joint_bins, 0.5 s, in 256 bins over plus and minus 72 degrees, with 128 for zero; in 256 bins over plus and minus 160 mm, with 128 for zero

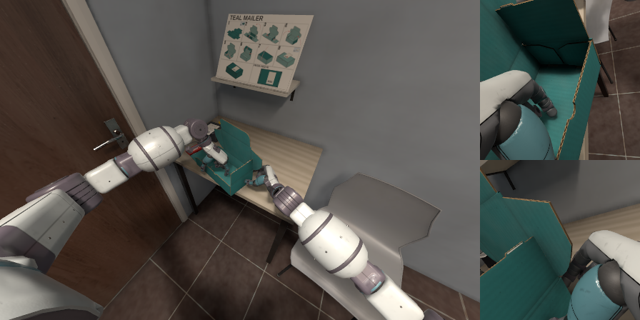R joints 54 27 -56 105 7 -37 100, 702 128 832, 18 82 -55, 98 -16 8, 28, tips 19 26 153, 22 93 155, 9 54 87. L joints 65 50 -44 92 78 -79 -48, 691 314 816, -6 23 -97, -25 94 24, 67, tips 21 2 153, 21 -117 153, 9 -54 93. Torso joints 462. Base. Head 18 44. Camera 198 23 1426, 69 22 -69, 30 -95 0

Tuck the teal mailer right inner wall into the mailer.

115 120 139 131 106 120 135 81 128 122 128 128 132 128 128 128 131 128 128 128 128 128 128 128 157 128 128 128 128 128 128 128 128 128 128 128 128 128 128 128
